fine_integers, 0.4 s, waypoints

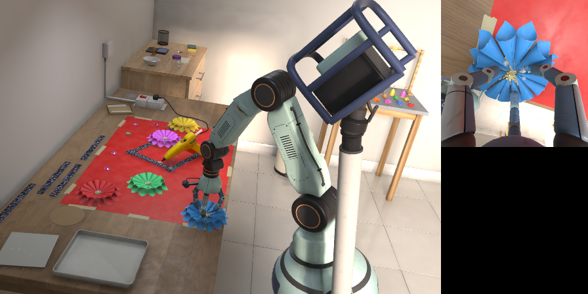R 308 -207 784, 1 0 -100, -8 -100 0, 60, tips 0 -37 146, 35 20 147, -32 18 147. Base. Camera 222 1124 1722, 4 -89 -45, -99 -11 13
30842,-20674,78367,31358,-1204,88,5959,0,-3690,14642,3458,1979,14677,-3166,1844,14651,0,0,0

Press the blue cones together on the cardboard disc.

30842,-20674,78166,31353,-399,19,5795,0,-3731,14620,3157,1879,14677,-3266,1844,14651,0,-6,0
